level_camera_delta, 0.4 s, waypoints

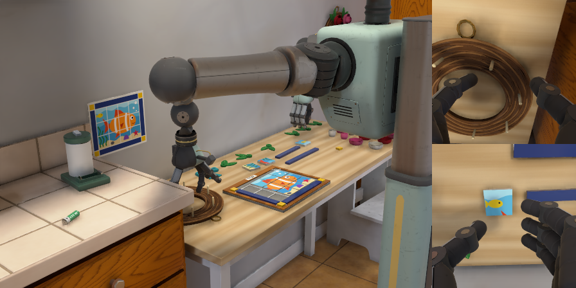R 343 592 2018, -1 100 0, -62 -1 -79, 39, tips 0 -29 145, 23 28 146, 0 28 147, -23 28 146. L -93 588 1334, 1 100 2, -67 2 -74, 60, tips 0 39 145, 23 -101 131, 0 -38 147, -23 -102 129. Base. Camera 1410, -1 32 95, 100 3 0

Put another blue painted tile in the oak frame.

R503500509500504500501t500500500i500500500m500500500r500500500 L500500500500500500499t500501500i500497497m500500500r500500500 B500500500
